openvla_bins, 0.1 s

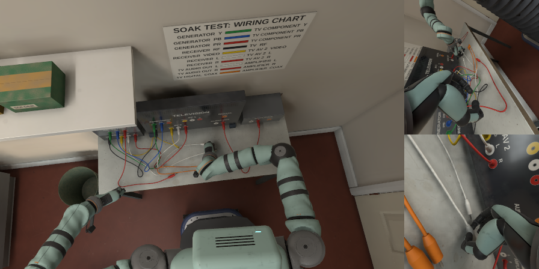R 55 75 1234, 39 15 91, -25 -93 26, 1, tips 15 29 90, 15 49 91, 5 36 58. L -350 230 1072, -16 -10 98, -92 39 -11, 9, tips 14 -24 91, 15 -55 92, 5 -36 62. Base. Camera 1218, 0 -28 -96

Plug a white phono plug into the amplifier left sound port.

128 126 123 128 128 128 0 128 128 128 128 128 128 128 128 127 128 128 128 128 128 128 27 128 128 128 128 128 128 128 128 128 128 128 128
